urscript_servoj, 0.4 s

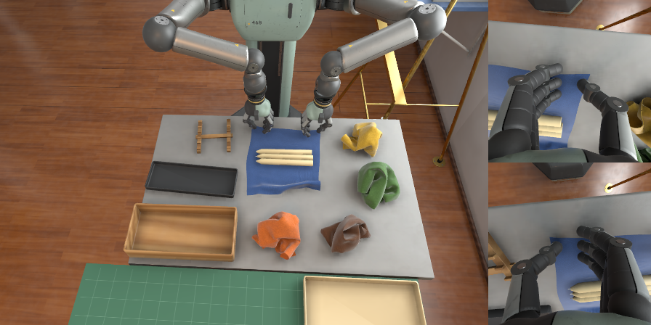R joints 105 20 -110 119 -67 5 98, 414 -38 799, -1 7 -100, 1 100 7, 22, tips 0 -20 145, 23 19 146, 0 19 146, -23 19 146. L joints 108 40 -116 125 -67 4 81, 427 164 800, 0 -6 -100, 1 100 -6, 23, tips 0 21 145, 23 -19 147, 0 -20 147, -23 -19 147. Torso joints 608. Base. Camera 1269 -16 1870, -54 -6 -84, -5 100 -4
servoj([1.8301, 0.3535, -1.9151, 2.0689, -1.1664, 0.0901, 1.7103]) # right
rq_move(211) # right
set_thumb([0.000, -0.020, 0.145]) # right
set_index([0.023, 0.019, 0.146]) # right
set_middle([0.000, 0.019, 0.146]) # right
set_ring([-0.023, 0.019, 0.146]) # right
servoj([1.8931, 0.7055, -2.0219, 2.1760, -1.1766, 0.0724, 1.4186]) # left
rq_move(209) # left
set_thumb([0.000, 0.021, 0.145]) # left
set_index([0.023, -0.019, 0.147]) # left
set_middle([0.000, -0.020, 0.147]) # left
set_ring([-0.023, -0.019, 0.147]) # left
set_torso([0.608])
set_base([0.000, 0.000, 0.0000])

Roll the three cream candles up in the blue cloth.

servoj([1.8259, 0.3482, -1.9148, 2.0639, -1.1646, 0.0888, 1.7109]) # right
rq_move(224) # right
set_thumb([0.000, -0.015, 0.144]) # right
set_index([0.023, 0.016, 0.146]) # right
set_middle([0.000, 0.016, 0.146]) # right
set_ring([-0.023, 0.017, 0.146]) # right
servoj([1.8882, 0.7030, -2.0219, 2.1735, -1.1732, 0.0701, 1.4182]) # left
rq_move(223) # left
set_thumb([0.000, 0.015, 0.143]) # left
set_index([0.023, -0.016, 0.146]) # left
set_middle([0.000, -0.017, 0.146]) # left
set_ring([-0.023, -0.016, 0.146]) # left
